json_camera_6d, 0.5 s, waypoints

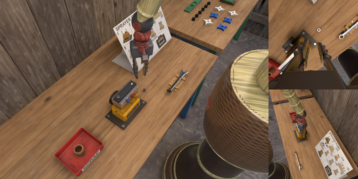R 30 -83 956, 0 61 79, 98 -15 12, 28. Camera 902, 0 -60 -80
{"arm": {"position": [0.030, -0.083, 0.956], "rotation": [-0.187, -0.781, 0.596, 0.982, -0.147, 0.116], "gripper": 0.028}}

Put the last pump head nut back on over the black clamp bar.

{"arm": {"position": [0.052, -0.031, 1.075], "rotation": [-0.753, -0.526, 0.396, 0.658, -0.600, 0.455], "gripper": 0.028}}
